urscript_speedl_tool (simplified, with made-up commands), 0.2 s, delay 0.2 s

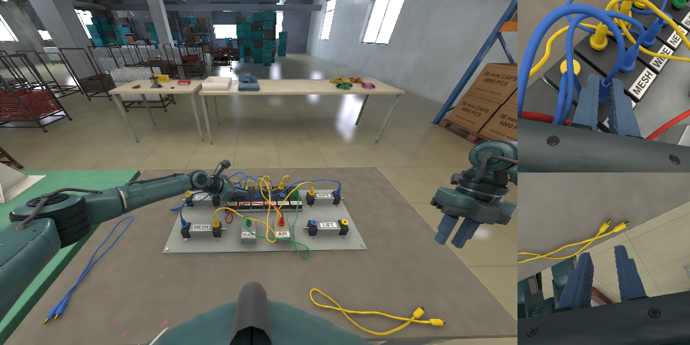R 461 387 222, -10 94 -33, 96 0 -28, 24. L -64 502 498, 66 64 40, 51 0 -86, 11. Base. Head -2 39. Camera 587, 0 63 78, 100 0 0

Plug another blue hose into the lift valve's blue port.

right: speedl(in_tool([0.000, 0.000, 0.000, 0.00, 0.00, 0.00]), a=5)
right: rq_move(199)
left: speedl(in_tool([0.038, -0.002, -0.045, -0.01, 0.15, -0.02]), a=5)
left: rq_move(255)
set_base([0.000, 0.000, 0.00])
set_head([0.00, 0.00])
